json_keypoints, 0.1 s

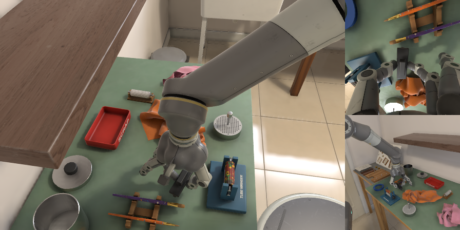R 532 266 51, 1 -1 -100, 100 2 1, 21, tips 0 -24 175, 30 100 175, 0 20 178, -30 95 176. Camera 357 585 677, 36 -58 -73, -86 -51 -2
{"arm": {"points": [530.1, 266.7, 170.6, 511.3, 265.2, 50.4, 552.6, 266.0, 51.0], "thumb": [0.0, -24.3, 175.0], "index": [30.3, 99.6, 174.8], "middle": [0.0, 20.3, 177.5], "ring": [-30.3, 95.0, 176.0]}}

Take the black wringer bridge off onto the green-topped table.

{"arm": {"points": [530.3, 266.7, 151.5, 520.2, 266.1, 31.2, 546.5, 266.5, 31.8], "thumb": [0.0, -5.3, 167.0], "index": [30.3, 99.4, 174.9], "middle": [0.0, -10.7, 163.5], "ring": [-30.3, 94.7, 176.1]}}
